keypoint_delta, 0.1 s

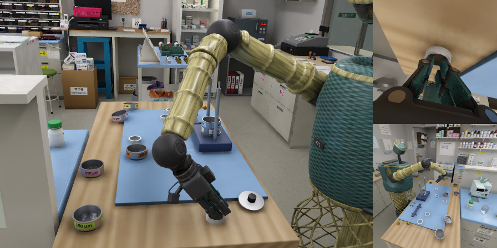R 112 550 752, 60 79 8, -13 0 99, 16. Base. Camera 581, 2 37 93, 100 -4 0

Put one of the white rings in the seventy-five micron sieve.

R500492502501500496499500505 B500500500
